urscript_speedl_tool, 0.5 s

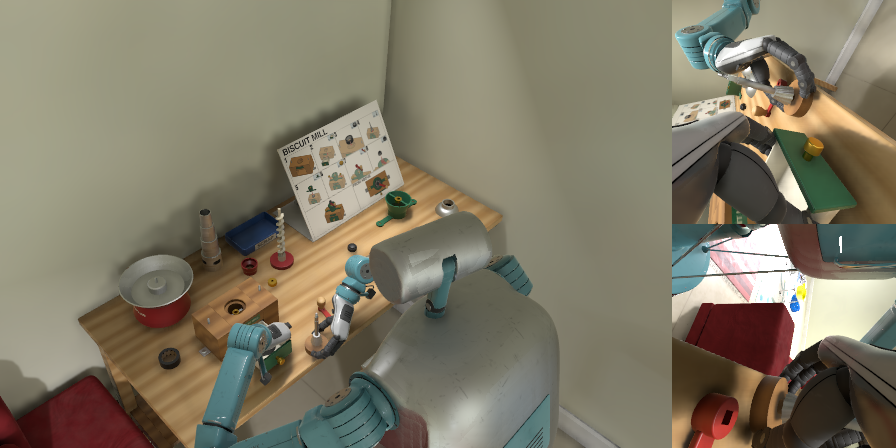R -25 1273 1001, -67 74 -8, 11 0 -99, 52, tips 15 10 124, 21 78 126, 4 77 125. L -144 1248 967, -29 91 30, -70 1 -71, 88, tips 15 4 125, 22 -102 125, 4 -95 126. Base. Camera 1290, 1 66 76, 100 -2 0

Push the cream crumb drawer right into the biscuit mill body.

speedl(in_tool([0.000, 0.000, 0.000, 0.00, 0.00, 0.00]), a=5) # right
rq_move(156) # right
set_thumb([0.000, 0.000, 0.000]) # right
set_index([0.000, 0.000, 0.000]) # right
set_middle([0.000, 0.000, 0.000]) # right
speedl(in_tool([-0.004, -0.001, 0.000, 0.00, 0.00, 0.00]), a=5) # left
rq_move(62) # left
set_thumb([0.000, 0.000, 0.000]) # left
set_index([0.000, 0.000, 0.000]) # left
set_middle([0.000, 0.000, 0.000]) # left
set_base([0.000, 0.000, 0.000])
